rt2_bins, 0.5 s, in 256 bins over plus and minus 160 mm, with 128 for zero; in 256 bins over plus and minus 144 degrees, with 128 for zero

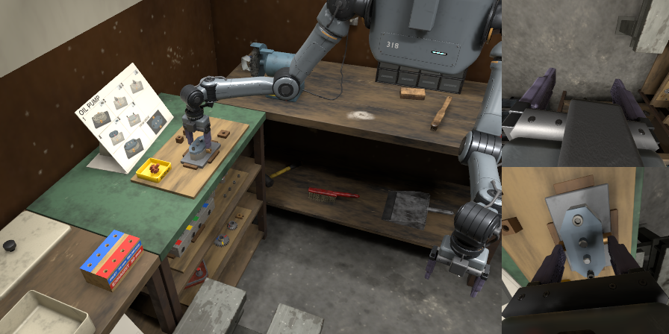R 312 -701 78, 0 0 -100, -12 99 0, 70. L 579 276 162, 0 0 -100, 0 -100 0, 94. Base. Camera 1337 219 1044, -65 -43 -63, -52 85 -5

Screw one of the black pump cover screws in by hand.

0 134 128 150 128 128 151 180 128 128 128 128 128 128 0 128 128 128
